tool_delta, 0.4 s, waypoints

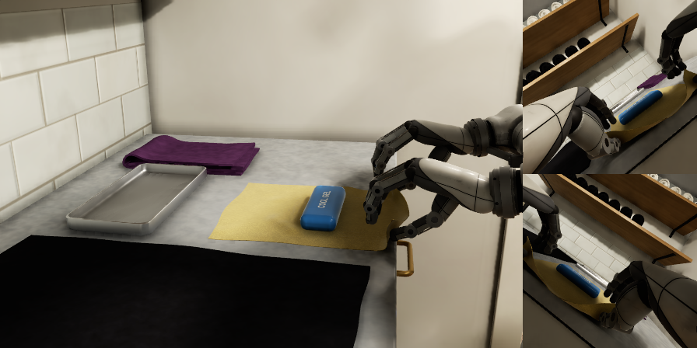R 213 317 915, -67 74 3, -74 -67 4, 27, tips 15 28 134, 25 72 135, 7 69 135, -11 68 132. L 170 317 731, -61 75 26, 69 67 -29, 25, tips 15 -28 134, 25 -70 135, 6 -69 135, -11 -69 131. Base. Camera 354, -1 32 95, 100 2 0

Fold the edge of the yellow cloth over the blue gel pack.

R499500500500500500488t501506500i500494500m500492500r500490500 L500500500500500500487t501495500i500508500m500508500r500508500 B500500500
